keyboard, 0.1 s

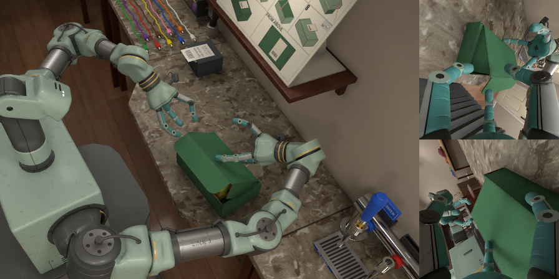R 137 946 750, -79 45 42, -8 61 -79, 141, tips 0 -78 146, 67 39 147, -69 39 146. L -17 909 799, 62 72 -32, 78 -60 17, 64, tips 0 40 147, 35 -20 146, -34 -20 146. Base. Camera 1075, 5 77 63, 100 -7 0

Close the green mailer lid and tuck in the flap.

R> x2 L> d1 r2 s3 k1 q4 j1
